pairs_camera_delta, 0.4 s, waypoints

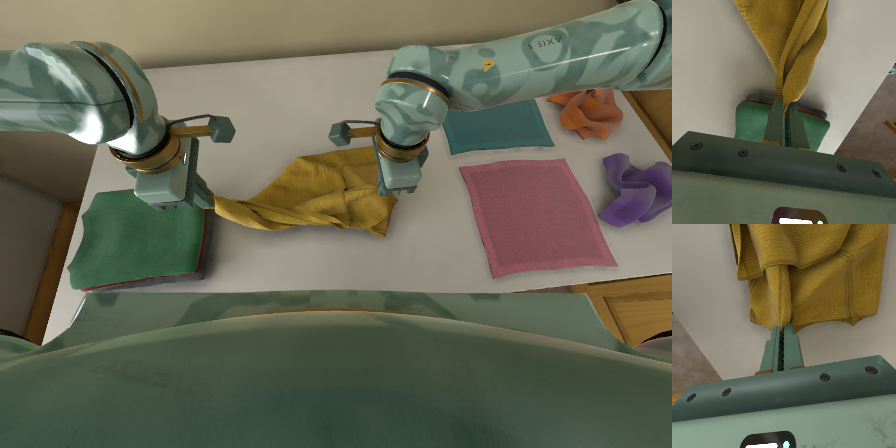R 89 -69 470, 0 36 93, -12 -92 36, 3. L -222 -44 424, -1 36 93, 11 93 -36, 5. Base. Head 0 69. Camera 1291, 0 -36 -93

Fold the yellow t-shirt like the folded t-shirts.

R: position x=+4 y=+21 z=-18 rotation rx=-0.1 ry=+0.1 rz=+0.0 grip=-3 | L: position x=+0 y=+0 z=+0 rotation rx=+0.0 ry=-0.1 rz=-0.1 grip=-5 | base forward=+0 left=+0 turn_left=+0.0
